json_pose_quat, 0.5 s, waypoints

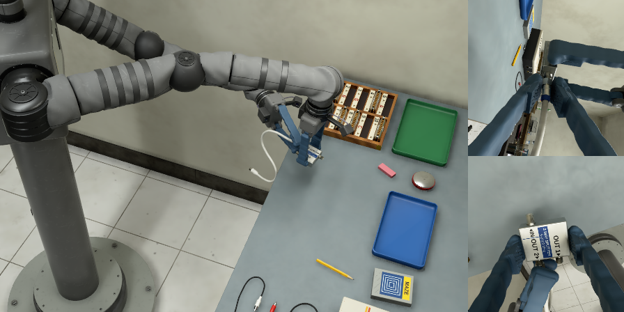R 718 -221 926, -3 3 -100, -72 -70 0, 54. L 696 -184 918, 24 -97 -8, 5 -7 100, 10. Camera 243 -1366 2241, 15 66 -74, 98 -21 2
{"right": {"position": [0.718, -0.221, 0.926], "rotation": [0.007, -0.921, 0.388, 0.019], "gripper": 0.054}, "left": {"position": [0.696, -0.184, 0.918], "rotation": [0.675, 0.727, 0.103, 0.071], "gripper": 0.010}}

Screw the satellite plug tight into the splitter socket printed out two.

{"right": {"position": [0.718, -0.220, 0.926], "gripper": 0.044}, "left": {"position": [0.696, -0.184, 0.915], "rotation": [0.558, 0.807, -0.038, 0.191], "gripper": 0.007}}
